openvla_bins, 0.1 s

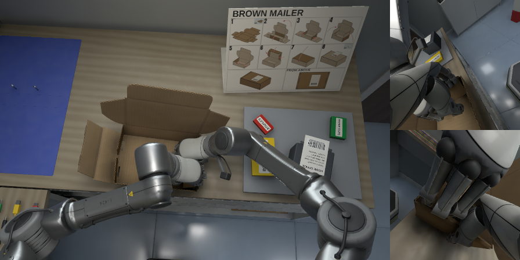R -15 102 1011, -1 33 94, -99 -10 3, 38, tips 14 20 134, 25 74 135, 6 75 135, -11 72 131. L -40 150 928, -24 29 93, -97 -3 -24, 53, tips 13 -18 134, 25 -89 136, 6 -86 136, -11 -85 131. Base. Camera 1882, 0 -33 -94

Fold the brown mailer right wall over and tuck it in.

128 128 128 128 128 128 56 127 127 128 128 130 128 128 130 128 128 130 128 128 128 127 128 128 128 134 128 128 128 129 130 128 128 128 128 128 128 128 128 128 128
